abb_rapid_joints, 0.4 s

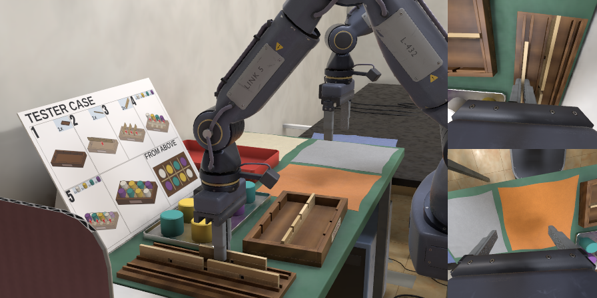R joints -10 24 1 111 -26 52 28, 412 -169 129, 0 0 -100, 0 100 0, 110. L joints 14 32 -11 103 -20 39 -4, 432 366 33, 0 0 -100, -7 100 0, 5. Torso joints 494. Base. Camera -7 1102 472, 48 -83 -28, -87 -50 -2
T_ROB_R: MoveAbsJ [-10.1,23.5,0.9,111.3,-25.7,52.1,28.1], vmax, fine, tool0;
T_ROB_R: g_MoveTo 110.0;
T_ROB_L: MoveAbsJ [13.6,32.2,-11.2,102.9,-19.9,39.2,-3.6], vmax, fine, tool0;
T_ROB_L: g_MoveTo 5.5;
Set_torso [494.2];
Set_base [0.0,0.0,0.0];

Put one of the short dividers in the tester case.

T_ROB_L: MoveAbsJ [13.2,31.2,-11.1,102.9,-19.8,40.4,-3.6], vmax, fine, tool0;
T_ROB_L: g_MoveTo 0.5;
Set_base [0.2,-0.1,0.0];
